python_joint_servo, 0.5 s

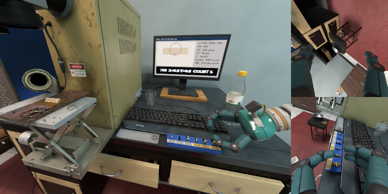R joints 51 102 -114 115 -115 -44 -116, 303 -383 812, 68 56 -48, 73 -61 31, 20, tips 0 -19 130, 12 18 130, -12 19 131. L joints -48 18 -7 98 -14 19 -10, 94 322 613, 82 -8 -57, -41 61 -68, 126, tips 0 75 145, 12 -74 147, -12 -74 147. Torso joints 470. Base. Head -34 23. Camera 184 -52 1056, 76 -52 -39, -57 -82 0
right.servo_j([0.897, 1.778, -1.995, 2.005, -2.004, -0.768, -2.024])
right.gripper.move(0.020)
right.move_thumb(0.000, -0.019, 0.130)
right.move_index(0.012, 0.018, 0.130)
right.move_middle(-0.012, 0.019, 0.131)
left.servo_j([-0.838, 0.307, -0.117, 1.711, -0.250, 0.336, -0.182])
left.gripper.move(0.126)
left.move_thumb(0.000, 0.075, 0.145)
left.move_index(0.012, -0.074, 0.147)
left.move_middle(-0.012, -0.074, 0.147)
torso.move(0.470)
base.move(0.000, 0.000, 0.000)
head.move(-0.601, 0.400)

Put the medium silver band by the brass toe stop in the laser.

right.servo_j([0.914, 1.789, -1.945, 2.069, -1.749, -0.733, -2.014])
right.gripper.move(0.069)
right.move_thumb(0.000, -0.046, 0.145)
right.move_index(0.012, 0.043, 0.145)
right.move_middle(-0.012, 0.042, 0.145)
